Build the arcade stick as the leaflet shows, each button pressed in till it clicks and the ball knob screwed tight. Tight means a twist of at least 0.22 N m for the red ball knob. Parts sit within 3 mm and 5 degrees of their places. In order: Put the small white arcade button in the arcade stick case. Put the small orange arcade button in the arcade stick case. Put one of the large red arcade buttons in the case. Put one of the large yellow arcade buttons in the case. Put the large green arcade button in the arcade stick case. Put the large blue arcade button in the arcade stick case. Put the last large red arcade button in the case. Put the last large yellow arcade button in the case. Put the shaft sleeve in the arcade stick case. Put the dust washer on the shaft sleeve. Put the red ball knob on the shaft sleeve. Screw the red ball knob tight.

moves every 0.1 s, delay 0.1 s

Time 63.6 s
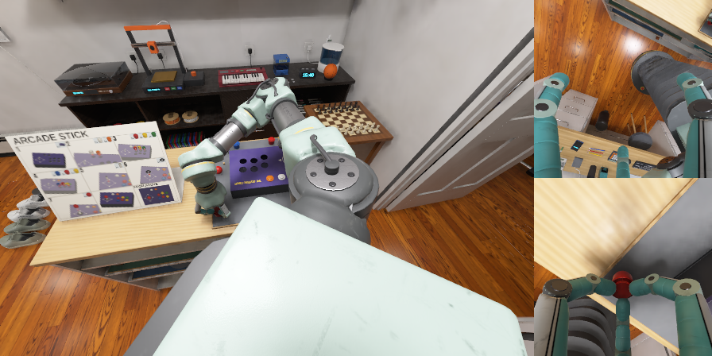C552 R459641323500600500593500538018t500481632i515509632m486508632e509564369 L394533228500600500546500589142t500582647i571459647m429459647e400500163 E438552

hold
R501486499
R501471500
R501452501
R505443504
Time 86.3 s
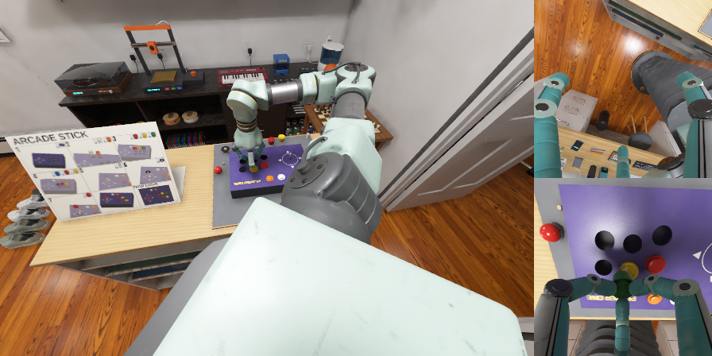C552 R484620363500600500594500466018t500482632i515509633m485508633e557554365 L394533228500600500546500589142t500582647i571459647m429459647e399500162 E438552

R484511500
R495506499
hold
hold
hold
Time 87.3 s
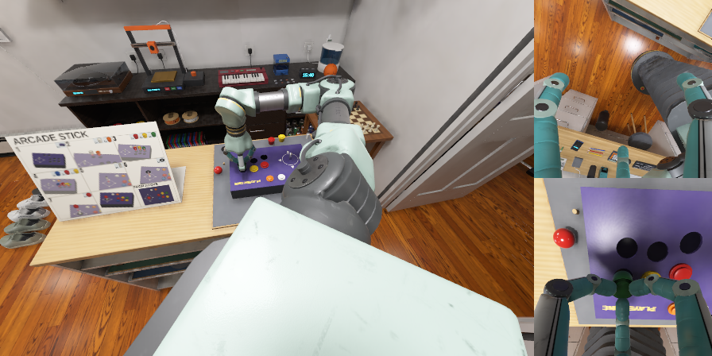C552 R478625364500600500594500466018t500482632i515509633m485508633e548562367 L394533228500600500546500589142t500582647i571459647m429459647e400500163 E438552

R501511499
R501513499
R501514499i495496496m506497496
R500512499
R500510499
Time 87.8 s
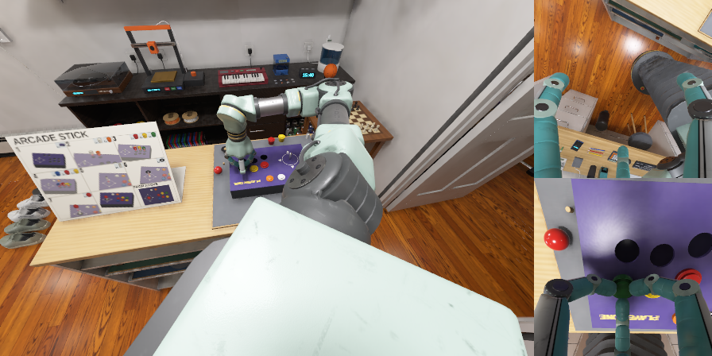C552 R478630364500600500594500466018t500482632i515509633m485508633e548564367 L394533228500600500546500589142t500582647i571459647m429459647e400500163 E438552

R500507499
hold
Ri493496496m507497496
Rt500504498
Rt500505498i492496496m508496496
hold
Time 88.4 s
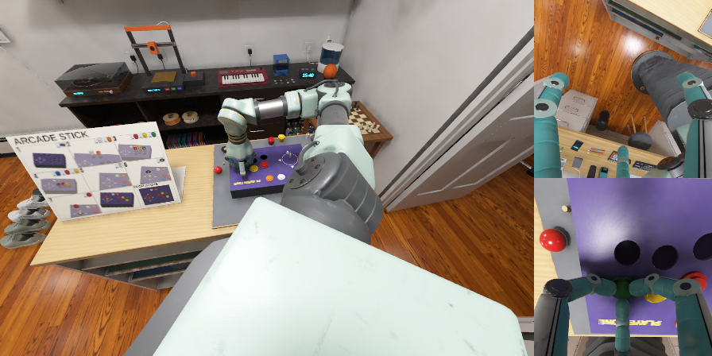C552 R478632364500600500594500466018t500482632i515508632m486508632e548565367 L393533228500600500546500589142t500582647i571459647m429459647e399500163 E438552

hold
R501499499
R501496499
hold
R501496499
Rt500504498i493496496m507497496
Rt500504497i493496495
Ri492496495m508496495
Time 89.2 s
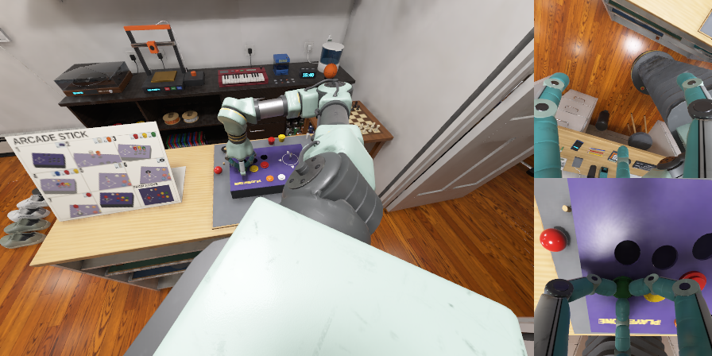C552 R478632363500600500594500466018t500482633i515508633m486508633e548564366 L394533228500600500546500589142t500582647i571459647m429459647e400500162 E438552

hold
Rt500502498i496498497m504498497
Rt500500501i501500500m501500500
Rt500498500i502501500m499501500
Rt500497500i503502500m497502500
Rt500495500i504502500m496502500
Rt500497500i503502500m496503500
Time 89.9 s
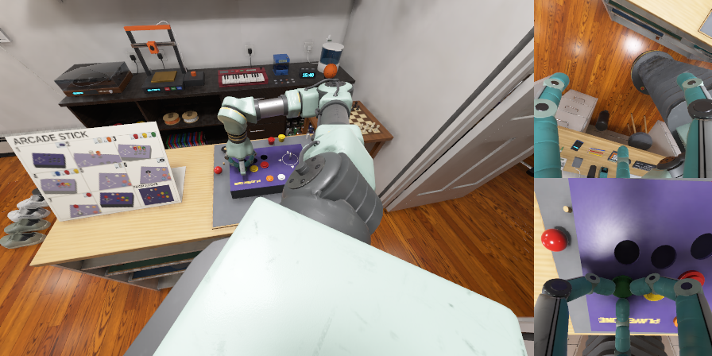C552 R478631364500600500594500466022t500480633i517509633m484509633e548564367 L394533228500600500546500589142t500582647i571459647m429459647e400500163 E438552

hold
hold
R499493501t500496500i504502500m496502500
R498482505
R495477518
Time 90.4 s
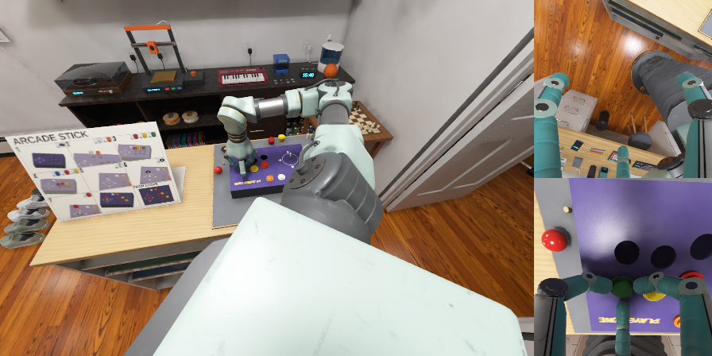C552 R478630364500600500594500466032t500476633i521512633m479512633e548564367 L394533228500600500546500589142t500582647i571459647m429459647e400500163 E438552

R490481537i501501500
R486489553e480501505
R483495563e474507505
R482498566e469508505
R482498566
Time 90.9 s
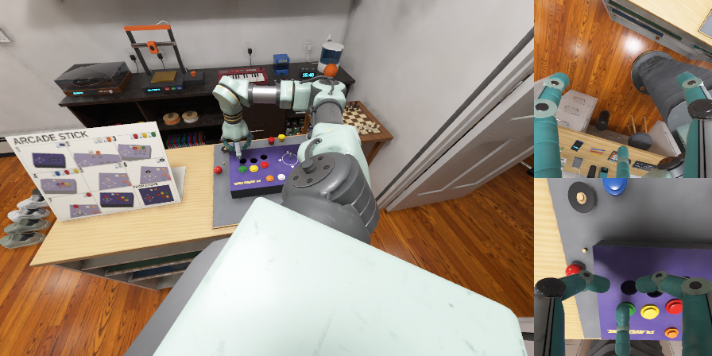C552 R474625380500600499594500466036t500474633i523513633m477513633e543564368 L394533228500600500546500589142t500582647i571459647m429459647e399500163 E438552

R483500565
R483501563
R486507552
R491515535
R496517518
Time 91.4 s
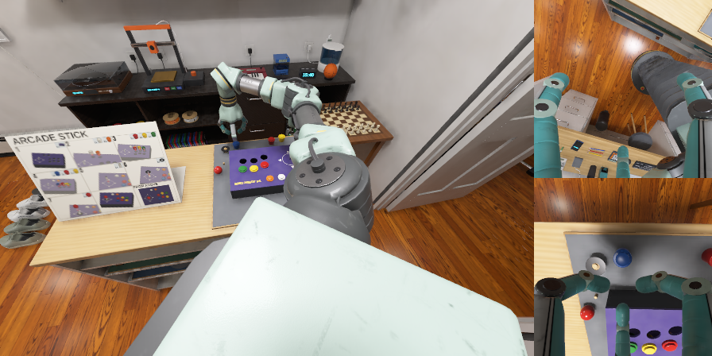C552 R466626409500600499594500466036t500474633i523513633m477513633e526567370 L394533228500600500546500589142t500582647i571459647m429459647e400499162 E438552

R500512507502500500500
R501505501
hold
hold
hold
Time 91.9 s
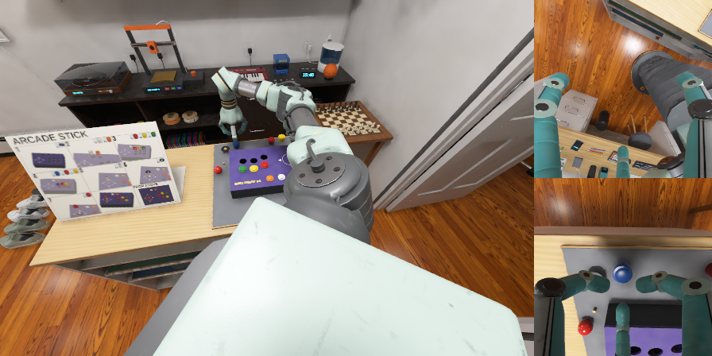C552 R465631412500600500594500466036t500474633i523513633m477513633e522569369 L394533228500600500546500589142t500582647i571459647m429459647e400499162 E438552

hold
hold
R500498498
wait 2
R500506498
R500514498
